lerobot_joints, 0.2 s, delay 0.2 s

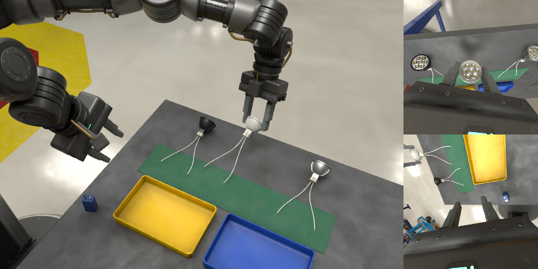R joints 116 -4 -104 102 -47 6 -156, 449 149 191, 12 43 -89, 0 -90 -43, 46. L joints 96 33 -130 31 -66 57 -9, 652 460 77, 6 -40 -92, 95 -25 17, 49. Torso joints 719. Camera 837 -205 751, -31 61 -73, 89 46 1
{"right_j1.pos": 115.6, "right_j2.pos": -4.3, "right_j3.pos": -104.1, "right_j4.pos": 101.6, "right_j5.pos": -46.7, "right_j6.pos": 6.3, "right_j7.pos": -156.1, "right_grip.pos": 42, "left_j1.pos": 96.0, "left_j2.pos": 32.6, "left_j3.pos": -130.4, "left_j4.pos": 31.2, "left_j5.pos": -65.5, "left_j6.pos": 57.1, "left_j7.pos": -9.2, "left_grip.pos": 44, "t1.pos": 719.2}

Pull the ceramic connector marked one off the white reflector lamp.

{"right_j1.pos": 111.6, "right_j2.pos": -4.6, "right_j3.pos": -104.1, "right_j4.pos": 102.4, "right_j5.pos": -41.9, "right_j6.pos": -2.1, "right_j7.pos": -157.4, "right_grip.pos": 42, "left_j1.pos": 105.6, "left_j2.pos": 33.4, "left_j3.pos": -127.4, "left_j4.pos": 54.4, "left_j5.pos": -73.2, "left_j6.pos": 48.7, "left_j7.pos": -17.7, "left_grip.pos": 38, "t1.pos": 719.5}
